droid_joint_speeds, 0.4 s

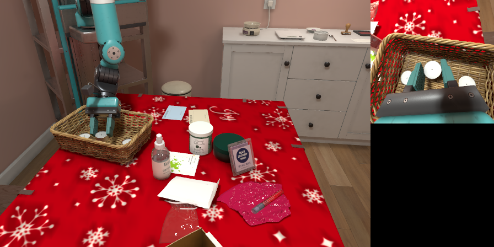R joints 15 64 107 21 -34 -151, 735 -319 65, 58 -46 -67, -62 -78 0, 37. Torso joints 718. Camera 1448 -553 512, -68 53 -51, 62 79 0

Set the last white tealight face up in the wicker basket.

[-0.01, 0.21, -0.14, 0.02, -0.06, 0.04, 0.65, 0.000]
